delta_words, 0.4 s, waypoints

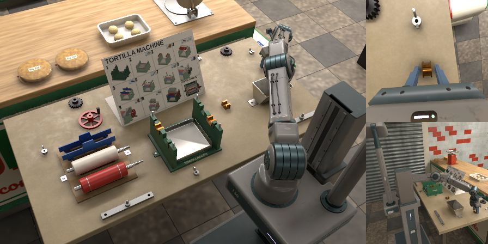R 461 1260 1450, -9 98 19, 92 1 38, 40. Base. Camera 2103, 3 76 65, 100 -4 0

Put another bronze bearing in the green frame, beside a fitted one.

R left 1 down 6 away 1 tipaway 0 close 1 B500500500
